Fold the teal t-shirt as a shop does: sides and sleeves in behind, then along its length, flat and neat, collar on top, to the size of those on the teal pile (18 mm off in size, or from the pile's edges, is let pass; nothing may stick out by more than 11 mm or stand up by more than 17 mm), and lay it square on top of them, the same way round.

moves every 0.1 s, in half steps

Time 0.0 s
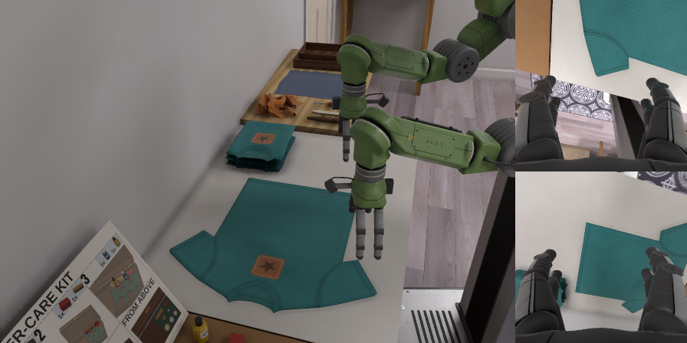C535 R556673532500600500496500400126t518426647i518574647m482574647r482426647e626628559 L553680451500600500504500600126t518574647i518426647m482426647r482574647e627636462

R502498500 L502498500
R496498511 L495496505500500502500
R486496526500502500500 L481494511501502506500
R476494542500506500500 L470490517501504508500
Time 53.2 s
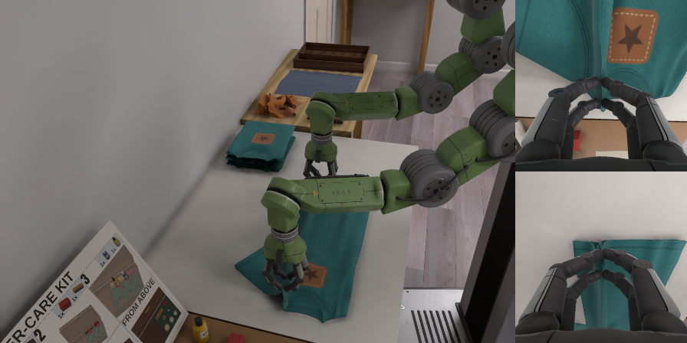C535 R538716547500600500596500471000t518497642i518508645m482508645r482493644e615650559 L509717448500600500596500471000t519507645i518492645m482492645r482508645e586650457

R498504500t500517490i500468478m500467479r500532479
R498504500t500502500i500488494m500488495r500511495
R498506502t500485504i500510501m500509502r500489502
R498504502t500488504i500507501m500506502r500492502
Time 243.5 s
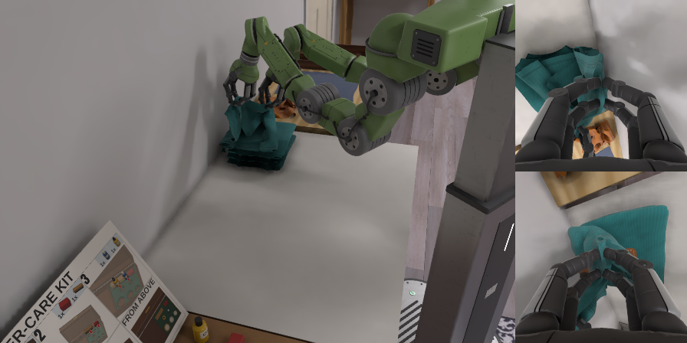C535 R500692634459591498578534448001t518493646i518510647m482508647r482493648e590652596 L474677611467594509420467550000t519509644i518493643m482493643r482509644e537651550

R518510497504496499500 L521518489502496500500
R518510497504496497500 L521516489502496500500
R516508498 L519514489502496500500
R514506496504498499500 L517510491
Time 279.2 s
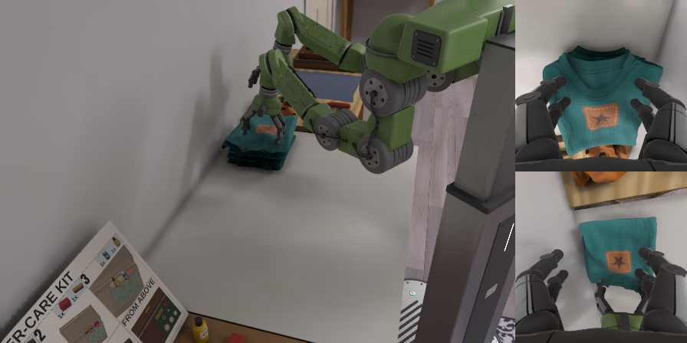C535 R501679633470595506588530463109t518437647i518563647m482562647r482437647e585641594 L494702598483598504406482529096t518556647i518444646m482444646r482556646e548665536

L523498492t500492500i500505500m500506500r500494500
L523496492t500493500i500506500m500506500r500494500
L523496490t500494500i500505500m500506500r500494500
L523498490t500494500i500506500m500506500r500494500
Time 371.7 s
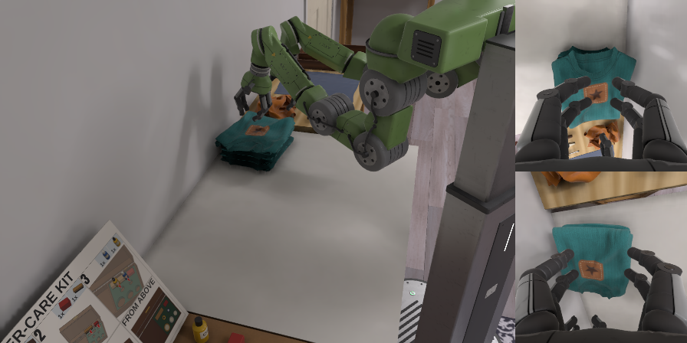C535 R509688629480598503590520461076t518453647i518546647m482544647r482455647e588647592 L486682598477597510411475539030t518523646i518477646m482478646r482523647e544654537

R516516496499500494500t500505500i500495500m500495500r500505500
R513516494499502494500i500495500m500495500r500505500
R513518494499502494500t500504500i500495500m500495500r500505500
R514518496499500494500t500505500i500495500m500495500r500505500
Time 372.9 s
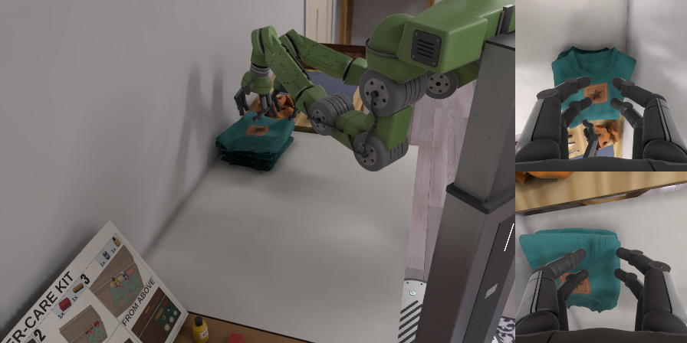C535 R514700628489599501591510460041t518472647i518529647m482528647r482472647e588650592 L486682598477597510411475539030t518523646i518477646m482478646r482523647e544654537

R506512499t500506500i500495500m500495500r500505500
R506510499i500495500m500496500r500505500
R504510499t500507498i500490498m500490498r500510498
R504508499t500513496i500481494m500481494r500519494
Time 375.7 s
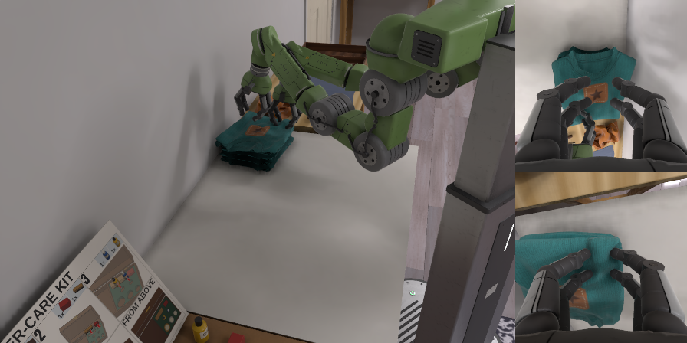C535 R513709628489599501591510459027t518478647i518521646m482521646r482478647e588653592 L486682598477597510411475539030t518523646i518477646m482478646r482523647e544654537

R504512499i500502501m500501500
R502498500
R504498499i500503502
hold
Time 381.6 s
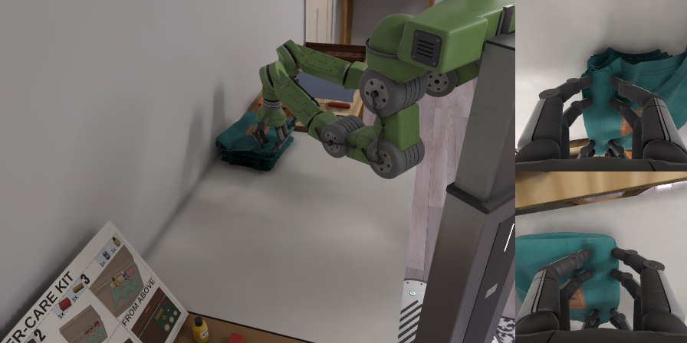C535 R514708628493600500591506460029t518478647i518523647m482522647r482478647e587651592 L500709592492599508409490540023t518520646i518480646m482480647r482520646e552666528

R502502500 L502506500
L502506500m500499500
R504500499m500500499 Li500499501
hold
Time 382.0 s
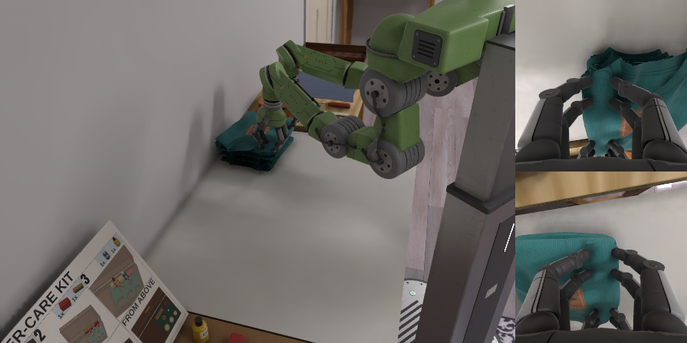C535 R514708627493600500591506460029t518478647i518523647m482522647r482478647e587651592 L500710592492599508409489540023t518520646i518481646m482481646r482520646e552666529

R502502500
R502502500 Lt500501500
R502502500t500502500i500497500m500498500r500502500 L502506498t500499501i500501501m500501501r500498501
Rt500507498i500489497m500491498r500510497 Lt500494499i500508498m500508498r500491498
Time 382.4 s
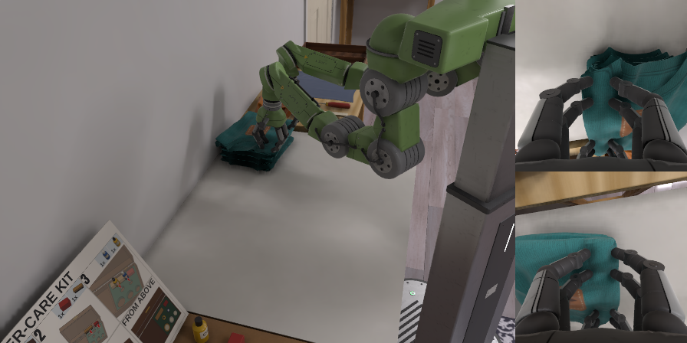C535 R514709628493600500591506460028t518478647i518522647m482522646r482478647e587651592 L500710592492599508409489540023t518520646i518481646m482481646r482520646e552666528

Rt500515495i500478492m500480493r500521492 Lt500487495i500518493m500518493r500482493
R502502500t500519492i500473488m500474489r500527488 L502504500t500484494i500522491m500522491r500478491
R502502500t500511496i500484493m500484494r500516494 L502502500t500492497i500512496m500513496r500488496
Rt500505499i500493498m500494499r500506499 L502502500t500498500i500502500m500504500r500497500
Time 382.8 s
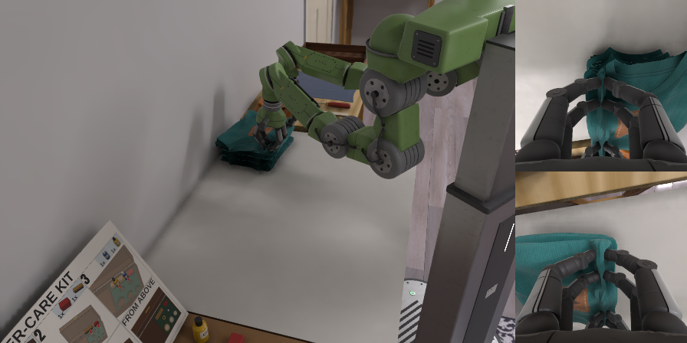C535 R514709628493600500591506460005t518488644i518509643m482509642r482492642e587651592 L500710592492599507409490540001t518510644i518493642m482492643r482508643e552666528

R504502499t500502501i500497500m500498501r500502501 Lt500500501i500500501m500501501r500499501
Rt500501501i500499501m500500501r500500501 Lt500501501i500499502m500499501r500500501
Ri500500501m500501501r500499501 L502504500t500501501i500498502r500501501
Rt500501500m500501501r500499501 Li500498502m500498502r500502501
Ri500500501m500502501r500498501 Lt500501501i500497502m500497502
R504504499t500500501i500501500m500502501r500498501 Lr500502501
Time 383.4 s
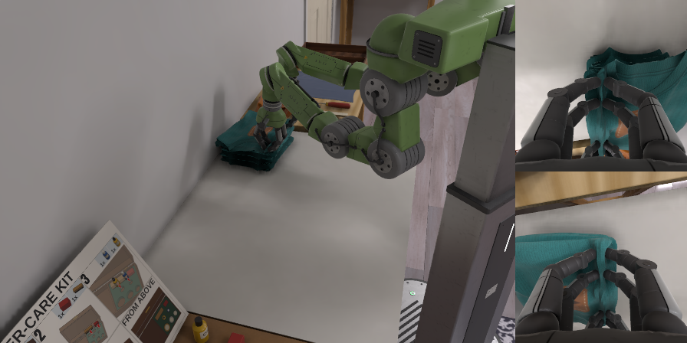C535 R514709628493600500591507460009t518487646i518512645m482511645r482489645e587651592 L500710592492599508409489540003t518511645i518492645m482492644r482510645e552666528

Ri500501500m500502501r500498501 Lt500501501i500497501r500502501
R502504500i500501500m500502501
Ri500501501m500502501
Rt500499500i500501501m500503501r500498501 Lt500502501i500496502m500496502r500503502
R504504499498500498500t500497500i500504501m500505501r500495501 Lt500504501i500494502m500493502r500505502
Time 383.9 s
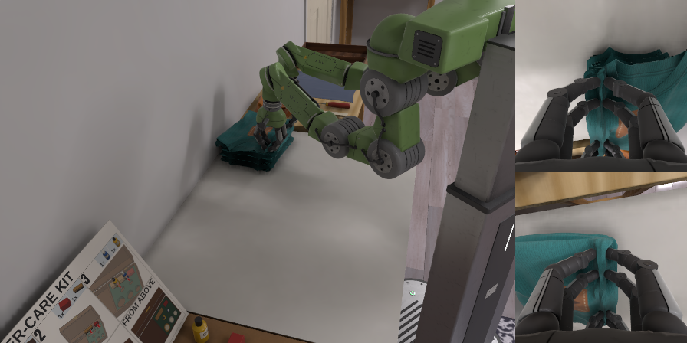C535 R514709628493600500591507460010t518486646i518513646m482512645r482489645e587651592 L500710592492599508409489540004t518511646i518491644m482491644r482510645e552666528

Rt500496500i500505501m500506501r500494501 Lt500505501i500492502m500492502r500506501
R504504499500500500500t500496500i500505501m500506501r500494501 Lt500505501i500492502m500492502r500506501
Ri500504501m500506501r500495501 Lt500504501i500492502m500492502r500506501
Ri500504501m500505502r500495501 Lt500504500i500493502m500492502r500506501
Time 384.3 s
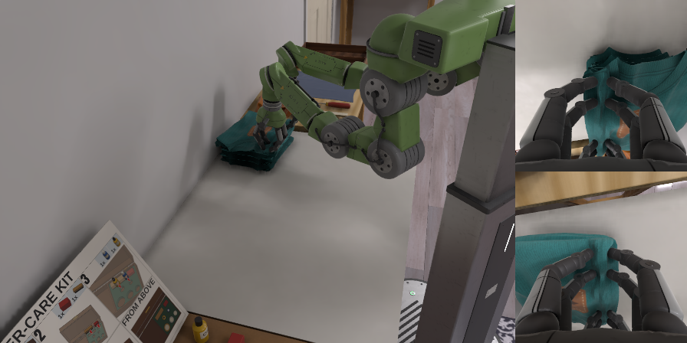C535 R514709628493600500591506460019t518482646i518517646m482516646r482484646e587651593 L500710592492599508409489540013t518515646i518487645m482487645r482514646e552666529

Rm500505502 Li500493502m500492502r500505501
Rt500502500i500499500m500500501r500500501 Lt500500501i500497501m500497502r500501501
R502504498t500504499i500492498m500494498r500507498 Lt500494498i500507498m500506498r500492498
Rt500514495i500479492m500480492r500520492 Lt500485494i500520492m500519492r500480492
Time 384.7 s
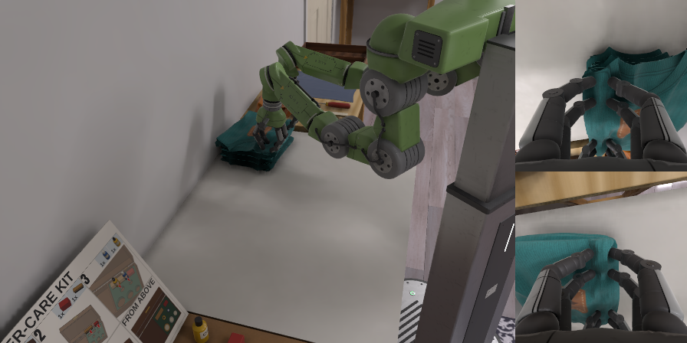C535 R514709628493600499591506460018t518483646i518517646m482517646r482483646e587651593 L500710592492599508409489540014t518516646i518485646m482486646r482515646e552666529

R504504499t500522490i500468484m500469484r500531484 Lt500477489i500530484m500530484r500470484
Rt500518492i500474487m500475488r500524488 L502502500t500484493i500522489m500523489r500478489
Rt500512495i500483492m500485493r500515493 L502502500t500490496i500514493m500515494r500485493
R504504499i500484493m500486494r500514494 L502504500i500513494m500513495r500486494
Rm500485494 Lt500491496
Lt500491497i500513495m500512495r500487495
L502506500t500492497i500512495r500488495
R504506499t500511495i500485493m500486494r500514494 Li500511496m500510496r500489496
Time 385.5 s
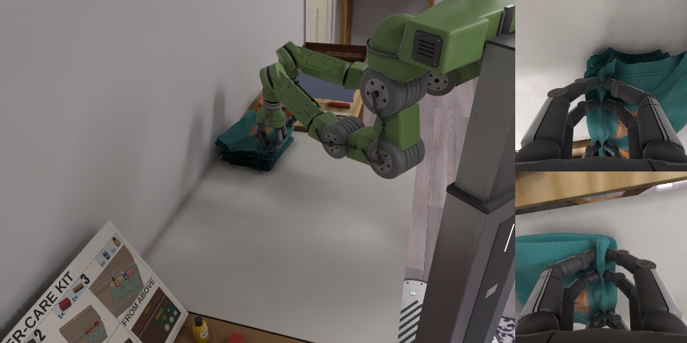C535 R514710628493600500592506460006t518488645i518510644m482509644r482492644e587651593 L500710592492599508409489540001t518509645i518492644m482492644r482508644e552667529

Rt500510496i500486494m500488495r500512495 Lt500494498i500509497m500509497r500491497
Ri500487495 Lt500496499i500506498m500506499r500494498
R502504500t501509497i500488495m500489496r500511496 Lt500497499i500504499m500504499r500496499
Rt501512495i500484493m500486494r500514494 Lt500496499i500505498m500505499r500495498
Rt500519490i500474485m500475486r500524486 Lt500492497i500510496m500510496r500489496
Rt500521490i500472484m500474485r500526485 L502506500
Rt500520490i500473485r500525486
Rt500523488i500469481m500470482r500530482 Lt500491496i500513494m500513495r500487494
Rt500529482i500461472m500462473r500537473 Lt500484492i500522488m500521489r500478488
Rt500530481i500459470m500461471r500538471 L502504500t500483491i500524486m500524487r500476486
hold
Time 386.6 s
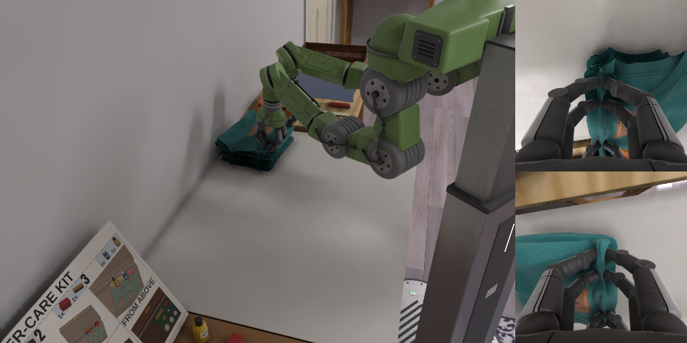C535 R514710628493600500592506460004t518489645i518509644m482508644r482492644e587651593 L500710592492599508409489540000t518508645i518492644m482492644r482508645e552666529

L502506500t500479488i500529482m500528483r500471482
Rr500539471 Lt500472481i500539471m500538472r500461471
Lt500471480i500540469m500539470r500460469
Lm500540470
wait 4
R504504499
hold
hold
hold
R504502499 L502502500
R504498499 L502498500
R504496499 L502494500
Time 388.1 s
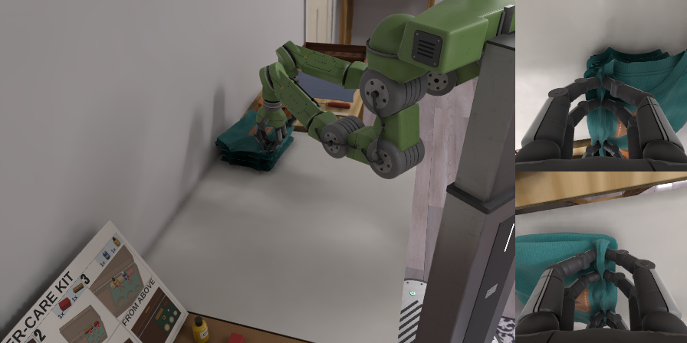C535 R514709628493600499592506460004t518489645i518509644m482508644r482493644e587651593 L500710592492599508409489540000t519508645i518492644m482493644r482508644e552666529

R504494499500500498500 L502488500
R506492499 L502484500
R506490499 L502482500
R504490499498502500500 L502480500
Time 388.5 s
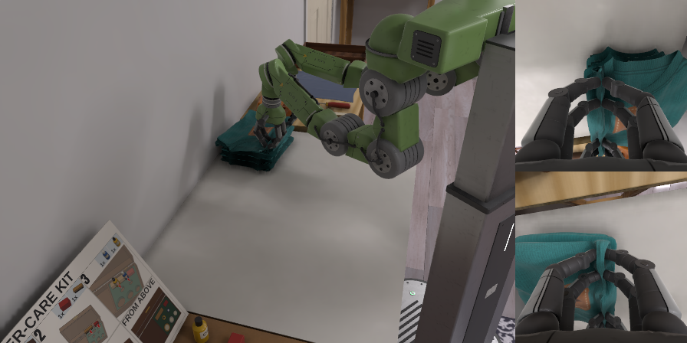C535 R514708628494600499591505460003t518489645i518509644m482508644r482493644e587650593 L500707592492599507409490540000t519508645i518492644m482493644r482508644e551665529

R504488499498502502500 L502478500500502502500
R504488499501502504500 L500480502501502504500
R502490500501502504500 L500480502501502504500
R502490498501500504500 L500480502501502504500
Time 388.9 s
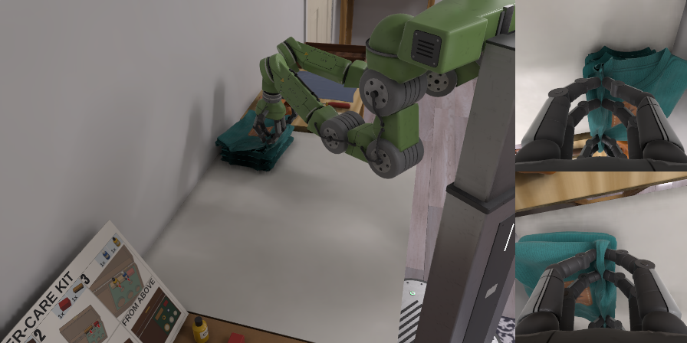C535 R514706628491600499591507459003t518489645i518509644m482508644r482493644e588651593 L499703593490599508410487541000t519508645i518492644m482493644r482508644e551663529

R502490498501500504500 L498482502501502504500
R502494500501502504500 L498484500503500504500
R502494500 L500486500503500504500
R502494500498500502500 L502492500
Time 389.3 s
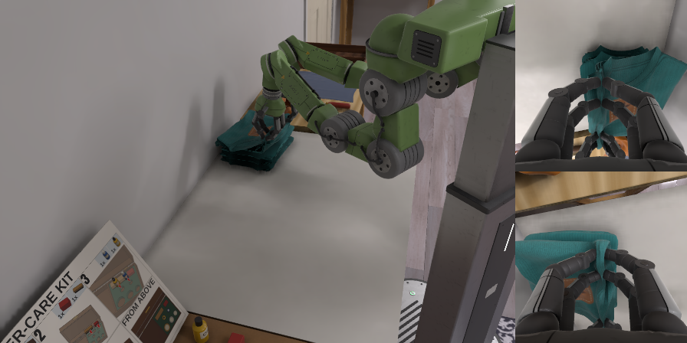C535 R514704628489599499590509458003t518489645i518509644m482508644r482493644e588652592 L498700593487599509410485541000t519508645i518492644m482493644r482508644e552663529

hold
hold
hold
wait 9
R504500499502500500500 L504500499
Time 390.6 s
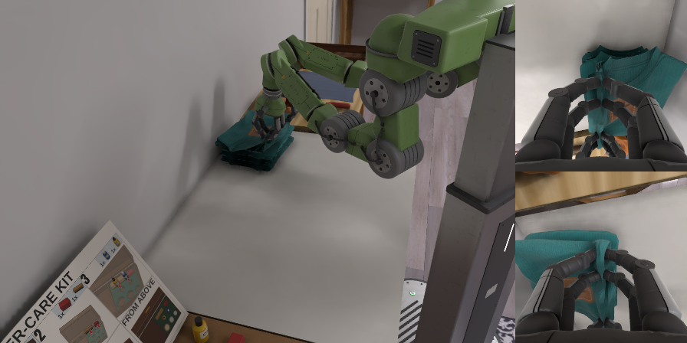C535 R513704628489599499590510458003t518489645i518509644m482508644r482493644e588652593 L498700593487599509410485541000t519508645i518492644m482493644r482508644e552662529

L506504499
R504500499 L506508499
R504500499502498500500 L506510499500498500500
R506502501 L508512499500498498500
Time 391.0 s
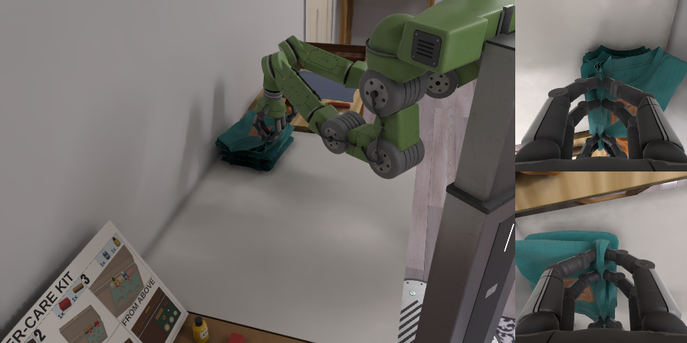C535 R514705628489599500591510459003t518489645i518509644m482508644r482493644e589652592 L499702593487599509410485541000t519508645i518492644m482493644r482508644e552663529

R506502499 L508512499500498498500
R504502499502498500500 L508510499
R504502499 L508510499500498500500
R506502501502498500500 L508508497500498500500
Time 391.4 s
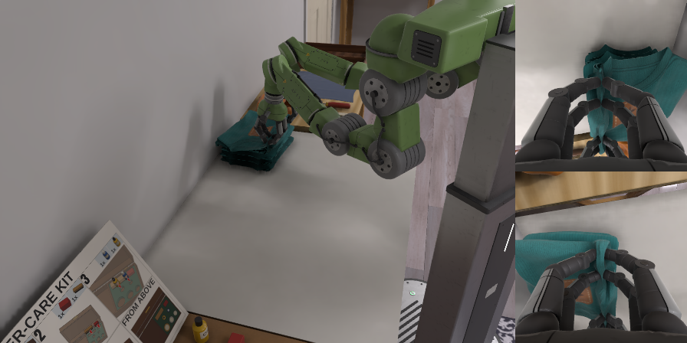C535 R514706628490599501591510460003t518489645i518509644m482508644r482493644e589653592 L500704593488599509409486539000t519508645i518492644m482493644r482508644e553665528

L510508498500498500500
R504500499500498502500 L510506498
R504502499 L508506497500498500500
R504502501500498500500 L508506497
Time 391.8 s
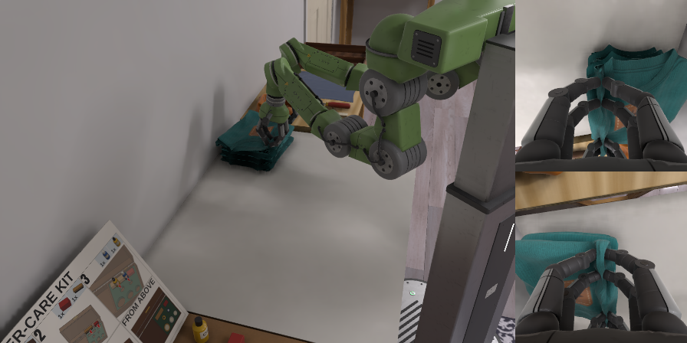C535 R514706628489599501592511462003t518489645i518509644m482508644r482493644e589654592 L502706592488599509409486538000t519508645i518492644m482493644r482508644e554666528

L508506499
R504500499 L508504499500498500500
R504502499 L508502497
R504500499500498500500
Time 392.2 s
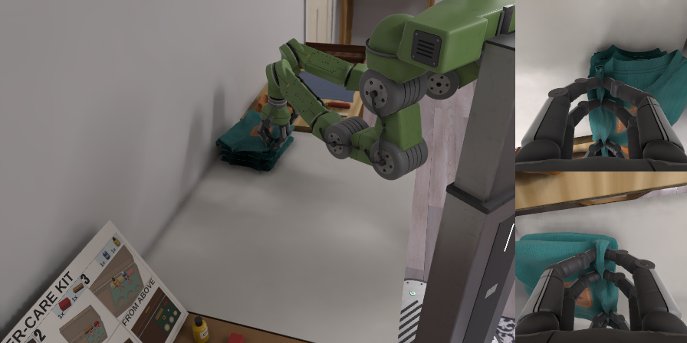C535 R514707629489599501592510462003t518489645i518509644m482508644r482493644e589654592 L503708592488599508408486537000t519508645i518492644m482493644r482508644e554666527

R504500499 L506500497
hold
hold
hold
L502500500t500474483i500537473m500536474r500463473
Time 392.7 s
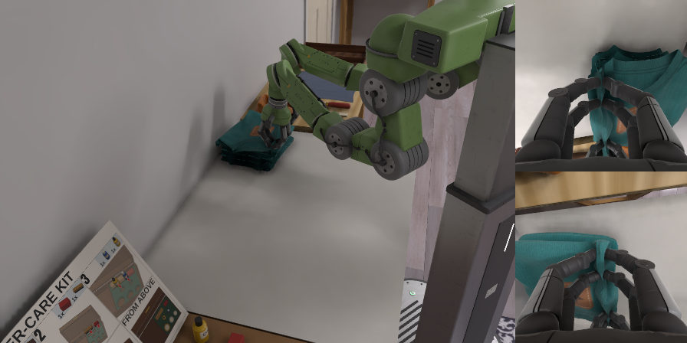C535 R514707629489599501592510463003t518489645i518509644m482508644r482493644e589654592 L503708592488599508408486537000t519508645i518492644m482493644r482508644e555666527

R504498499 Lt500487493i500521488m500520489r500479488
L502498500t500503500i500499500m500498500r500501500
Lt500509502i500490502m500490503r500509502
Lt500510502i500488503m500488503r500511502
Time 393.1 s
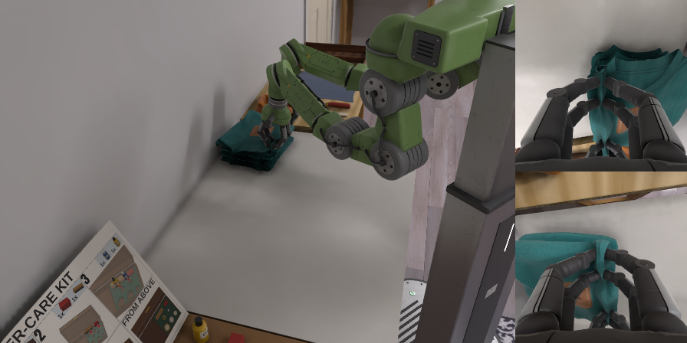C535 R514707629489599501592510463003t518489645i518509644m482508644r482493644e589654592 L503708592488599508408486537008t519513646i518489645m482488645r482512645e555666527

Lr500510502
Lt500503501i500496501m500496501r500504501
hold
Lt500499500m500501500r500499500
hold
L502498500
L500500500
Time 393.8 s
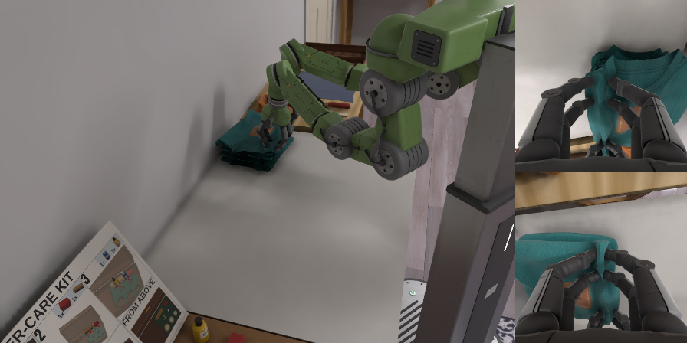C535 R514707629489599501592510463003t518489645i518509644m482508644r482493644e589654592 L503708592488599508408486537020t519518647i518482647m482482647r482518647e555666527

hold
hold
L502498500
hold
L502498500
hold
hold
L502498500
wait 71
Lt500497499i500504499m500505499r500496499
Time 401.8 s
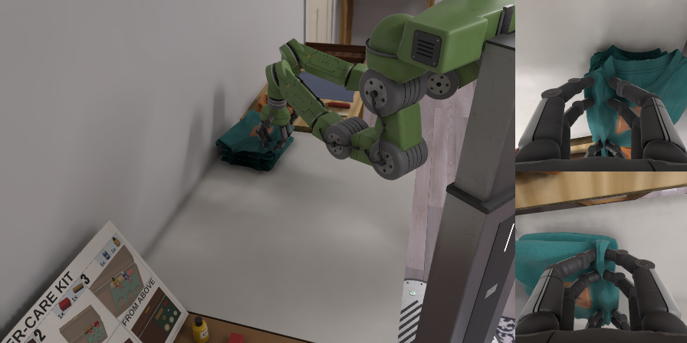C535 R514707629489599501592510463003t518489645i518509644m482508644r482493644e589654592 L502708592488599508408486537020t519518647i518482647m482482647r482518647e554666527

Lt500491497i500513496m500513496r500488496
Lt500486494i500520491m500520491r500480491
Lt500487495i500518492m500518492r500482492
Lt500488495i500516492m500517492r500483492
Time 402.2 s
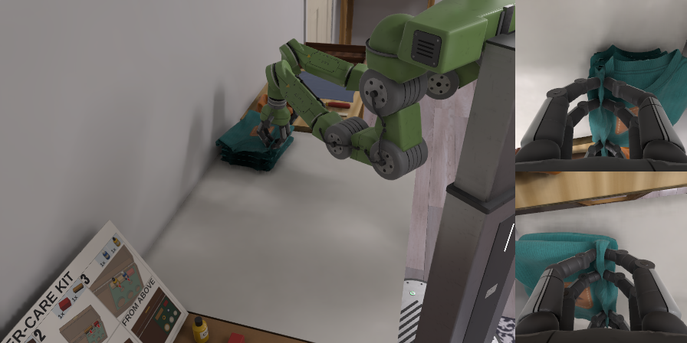C535 R514707629489599501592510463003t518489645i518509644m482508644r482493644e589654592 L502708592488599508408486537001t519509644i518492643m482492644r482509644e554666527

Lt500489496i500515494m500516493r500484493
Lt500482491i500525486m500526485r500474485
Lt500480489i500529483m500529482r500470482
Lt500473483i500536474m500537474r500462474
Lt500473482i500538472m500538472r500461472
Lt500472481i500538471m500539471r500460471
Li500539471
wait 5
R502496500 L502494500
R502494500500502502500 L502488500
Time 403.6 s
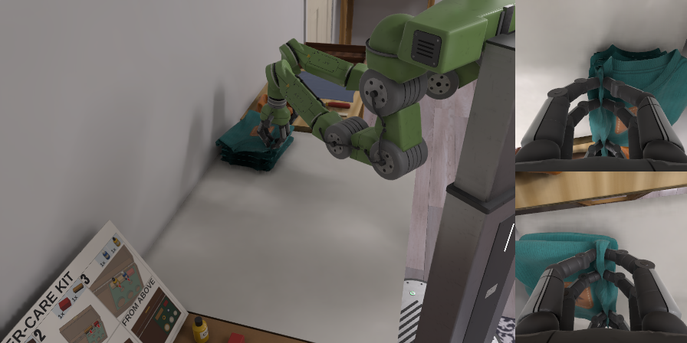C535 R514707629489599501592510463003t518489645i518509644m482508644r482493644e589654592 L502707592489599508408486537000t519508644i518492644m482493644r482509644e554666527

R502492500 L500486500
R504492499 L500484500
R502492500500502502500 L500482500
R502492500 L500480500
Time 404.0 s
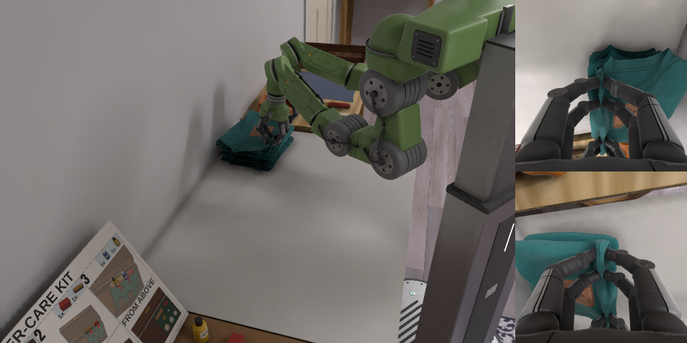C535 R514706629488599501591512461003t518489645i518509644m482508644r482493644e590654592 L502704592489599508408486537000t519508644i518492644m482493644r482509644e554665528

R502492500 L498480500502502502500
R502492500498502502500 L498478502503502504500
R504494497 L498480502501502504500
R504494499 L498480502501502504500
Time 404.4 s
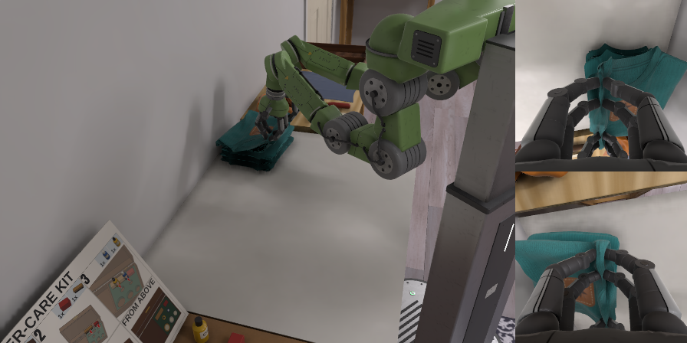C535 R514704629487599501591512460003t518489645i518508644m482508644r482493644e590654592 L501700593487599510409484538000t519508644i518492644m482493644r482509644e553663528

R502494500 L498482502500502502500
L500488500500502502500
L502494500
L502496500
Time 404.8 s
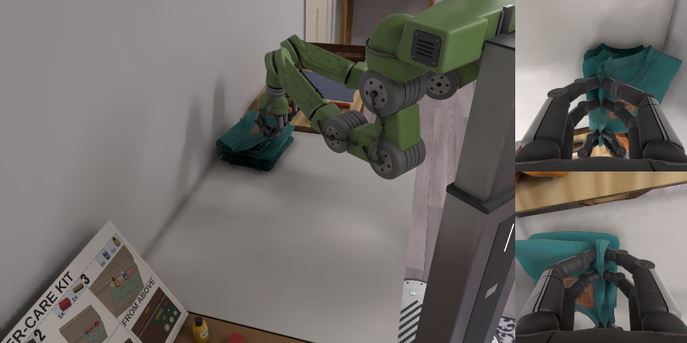C535 R514704629487599501591512460003t518489645i518508644m482508644r482493644e590653592 L500698593486598510410483539000t519508644i518492644m482493644r482509644e553662529

hold
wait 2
L504504499
R504500499 L506508497500500498500
R504502499 L506512497
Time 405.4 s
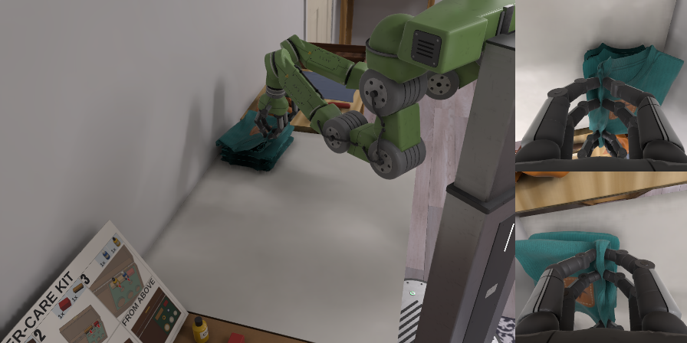C535 R514704629487599501591512460003t518489645i518508644m482508644r482493644e590653592 L501699593486599510409483539000t519508644i518492644m482493644r482509644e553663528

R506504499 L506514497
R506504497 L506516497500500498500
R504504497500500498500 L506518497500498498500
R504504499 L506516497500498498500
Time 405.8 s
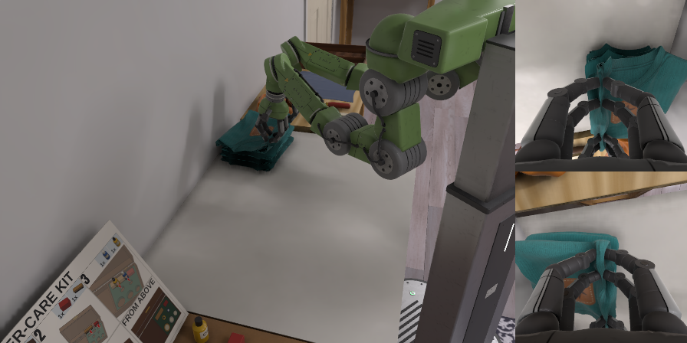C535 R514705629488599501591512460003t518489645i518508644m482508644r482493644e590654592 L501703593488599510409485539000t519508644i518492644m482493644r482509644e553664528

R504504499 L506514497
R504502499502500500500 L506514497
R504500499 L506510499500500498500t500472482i500538472r500461472
L504504499t500480488i500530481m500530481r500469481
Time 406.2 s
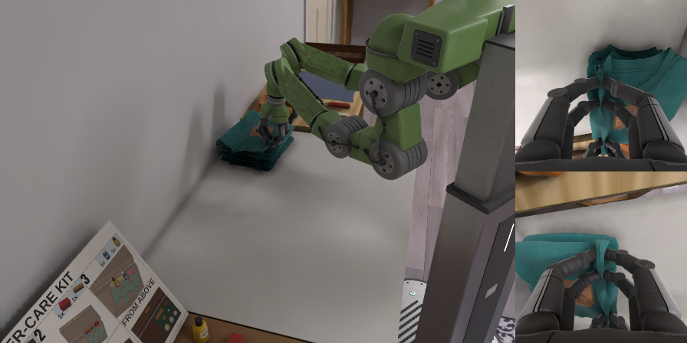C535 R514706629488599501591511461003t518489645i518508644m482508644r482493644e590654592 L502706592489599509409486538000t519508644i518492644m482493644r482509644e554665527

R504500499 Lt500495498i500510496m500510496r500489496
Lt500506502i500494502m500494502r500505502
Lt500508503i500492503m500491503r500507503
Lt500508502i500490503m500491503r500508503
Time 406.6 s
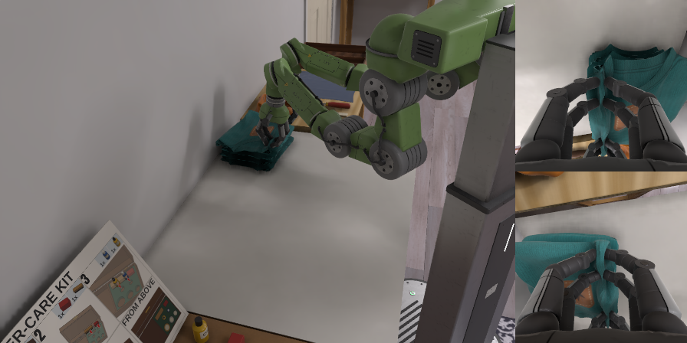C535 R514706629488599501591511461003t518489645i518508644m482508644r482493644e590654592 L502706592489599509409487538008t519513646i518489645m482489645r482512645e554665527

Lt500504501i500494502m500494502r500505502
Lt500501500i500498500m500499500r500501500
Lt500499500i500501500
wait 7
Lt500497499i500503499m500503499r500497499
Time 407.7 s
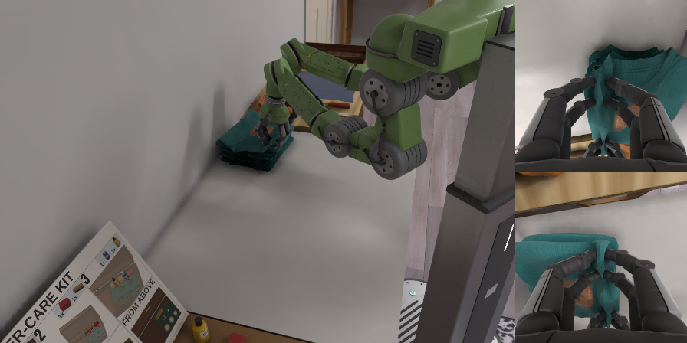C535 R514706629488599501591511461003t518489645i518508644m482508644r482493644e590654592 L502706592489599509409486538015t519516647i518485647m482484647r482515647e554665527

Lt500493497i500510496m500509496r500490496
Lt500496500i500504500m500504500r500496500
Lt500492497i500512495m500512496r500489496
Lt500483492i500524487m500523488r500477488
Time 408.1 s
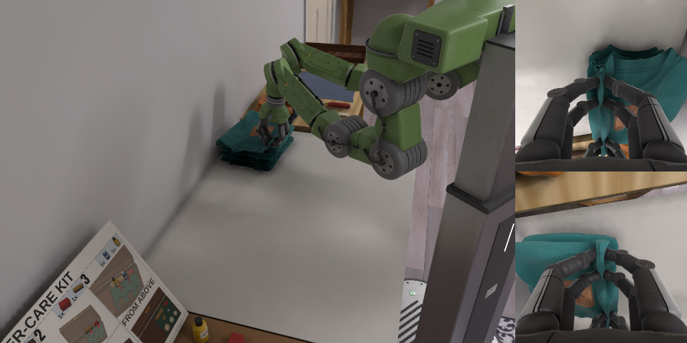C535 R514706629488599501591511461003t518489645i518508644m482508644r482493644e590654592 L502706592489599509409486538002t519510645i518491645m482491645r482509645e554665527

Lt500477488i500531481m500531481r500469481
Lt500478488i500531481m500530481r500469481
Lt500478487i500532480m500531480r500468480
Lt500472482i500539472m500538473r500461472
Lt499471481i500541470m500539471r500460470
Lt499471480i500541469m500540470r500460469
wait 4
R502496500 L502494500
R502494500 L502490500
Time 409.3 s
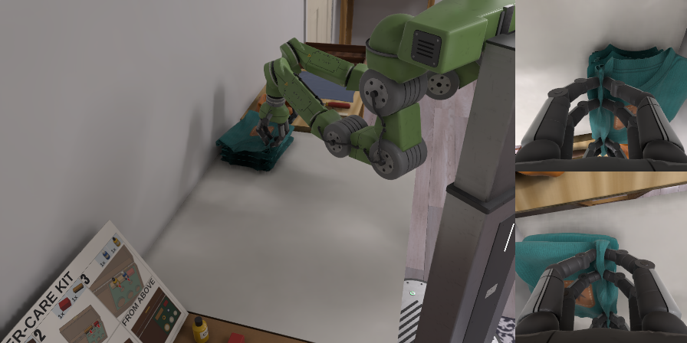C535 R514706629488599501591511461003t518489645i518508644m482508644r482493644e590654592 L502706593489599509409486538000t519508645i518492645m482492644r482508644e554665527

L502488500
R502494500498500500500 L500488500
R502494500 L498486500
R502494500500500502500 L498484500500500502500
